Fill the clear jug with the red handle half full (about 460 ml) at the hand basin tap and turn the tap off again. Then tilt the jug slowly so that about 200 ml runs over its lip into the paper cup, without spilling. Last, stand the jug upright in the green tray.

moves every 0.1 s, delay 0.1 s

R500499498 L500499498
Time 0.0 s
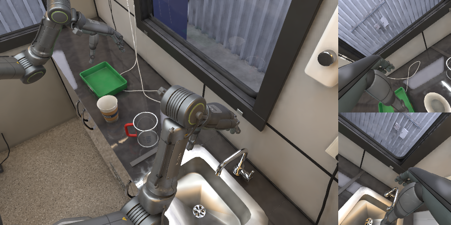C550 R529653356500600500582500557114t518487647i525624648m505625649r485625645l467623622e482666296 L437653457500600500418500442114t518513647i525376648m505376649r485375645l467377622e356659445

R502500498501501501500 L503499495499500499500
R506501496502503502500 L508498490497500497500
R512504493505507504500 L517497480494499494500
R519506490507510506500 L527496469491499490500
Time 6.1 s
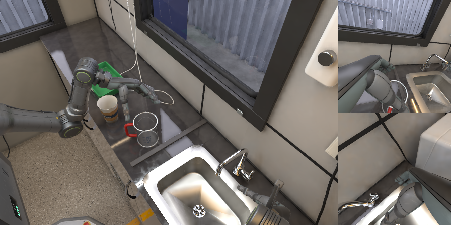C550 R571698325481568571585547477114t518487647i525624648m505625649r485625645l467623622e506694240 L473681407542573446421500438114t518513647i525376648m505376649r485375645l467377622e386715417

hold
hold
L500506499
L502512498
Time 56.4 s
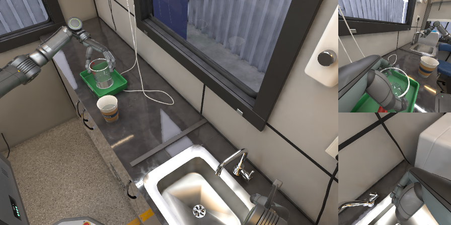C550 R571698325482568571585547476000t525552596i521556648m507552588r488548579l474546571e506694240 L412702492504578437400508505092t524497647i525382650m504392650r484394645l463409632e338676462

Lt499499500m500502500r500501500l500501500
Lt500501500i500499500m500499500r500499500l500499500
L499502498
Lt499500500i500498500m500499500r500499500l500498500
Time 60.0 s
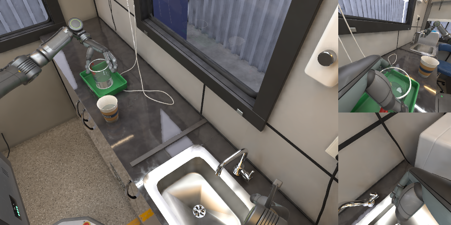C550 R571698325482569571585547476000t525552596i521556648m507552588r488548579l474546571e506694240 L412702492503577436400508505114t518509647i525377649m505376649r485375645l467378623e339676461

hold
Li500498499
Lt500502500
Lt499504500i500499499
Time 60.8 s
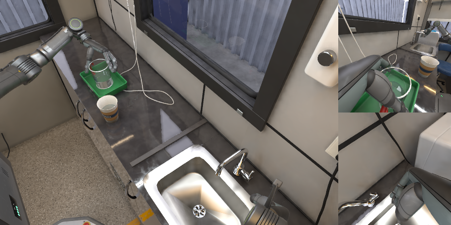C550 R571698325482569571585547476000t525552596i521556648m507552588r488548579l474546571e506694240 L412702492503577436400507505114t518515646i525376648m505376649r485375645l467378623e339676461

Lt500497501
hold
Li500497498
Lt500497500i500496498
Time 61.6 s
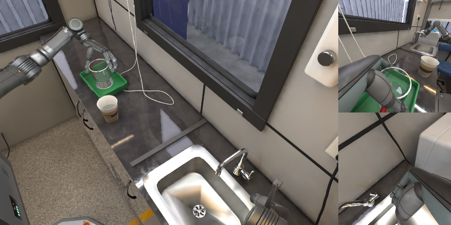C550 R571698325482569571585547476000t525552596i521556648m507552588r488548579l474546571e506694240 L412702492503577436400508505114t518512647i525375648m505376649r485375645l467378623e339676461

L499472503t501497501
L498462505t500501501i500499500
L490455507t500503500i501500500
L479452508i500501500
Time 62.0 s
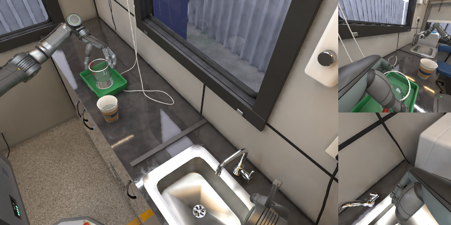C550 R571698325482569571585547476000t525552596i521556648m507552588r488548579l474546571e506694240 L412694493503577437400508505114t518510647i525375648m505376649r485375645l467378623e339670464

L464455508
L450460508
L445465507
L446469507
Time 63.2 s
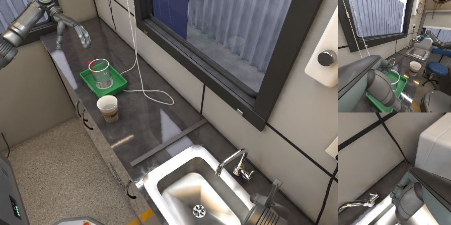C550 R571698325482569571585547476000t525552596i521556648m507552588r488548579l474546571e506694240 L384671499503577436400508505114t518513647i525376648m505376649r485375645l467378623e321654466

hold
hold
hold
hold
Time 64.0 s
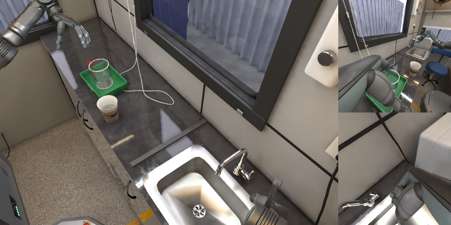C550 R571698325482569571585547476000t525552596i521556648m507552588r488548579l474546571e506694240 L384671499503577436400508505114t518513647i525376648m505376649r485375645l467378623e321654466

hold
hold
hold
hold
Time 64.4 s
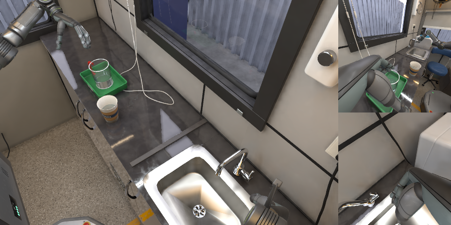C550 R571698325482569571585547476000t525552596i521556648m507552588r488548579l474546571e506694240 L384671499503577436400508505114t518513647i525376648m505376649r485375645l467378623e321654466

hold
hold
hold
hold
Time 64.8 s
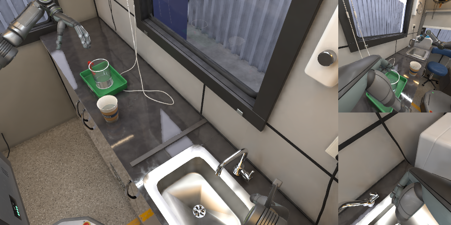C550 R571698325482569571585547476000t525552596i521556648m507552588r488548579l474546571e506694240 L384671499503577436400508505114t518513647i525376648m505376649r485375645l467378623e321654466

hold
hold
hold
hold
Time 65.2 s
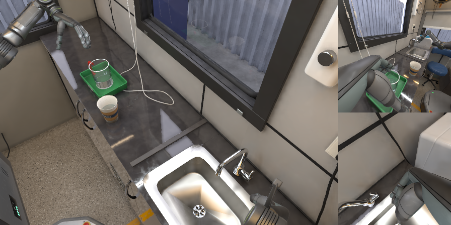C550 R571698325482569571585547476000t525552596i521556648m507552588r488548579l474546571e506694240 L384671499503577436400508505114t518513647i525376648m505376649r485375645l467378623e321654466

hold
hold
hold
hold
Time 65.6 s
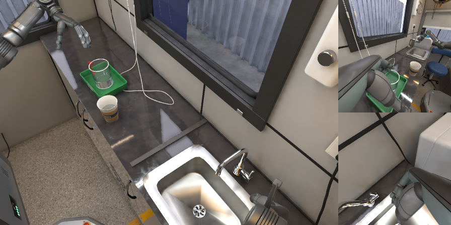C550 R571698325482569571585547476000t525552596i521556648m507552588r488548579l474546571e506694240 L384671499503577436400508505114t518513647i525376648m505376649r485375645l467378623e321654466

hold
hold
hold
hold
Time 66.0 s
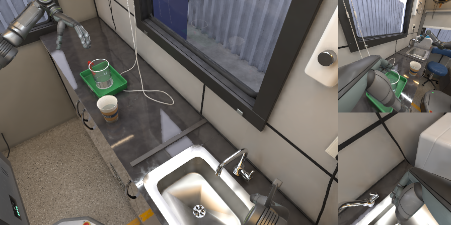C550 R571698325482569571585547476000t525552596i521556648m507552588r488548579l474546571e506694240 L384671499503577436400508505114t518513647i525376648m505376649r485375645l467378623e321654466

done
